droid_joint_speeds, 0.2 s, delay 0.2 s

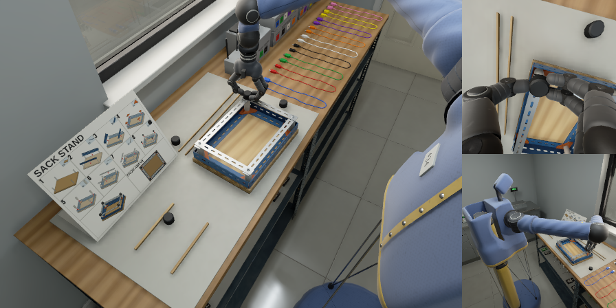R joints 99 67 -114 102 -74 0 -52, 685 -546 107, 0 0 -100, -100 6 0, 25, tips 0 -25 158, 15 21 160, -15 23 160. Torso joints 809. Base. Camera 369 443 987, 24 -59 -77, -94 -35 -2

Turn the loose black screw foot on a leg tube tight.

[-0.14, 0.02, 0.19, 0.00, -0.07, -0.07, 1.77, 0.93, 0.000, 0.000, 0.000, 0.000, 0.000, 0.000, 0.000, 0.000, 0.000, 0.000, 0.000, 0.000, 0.00]
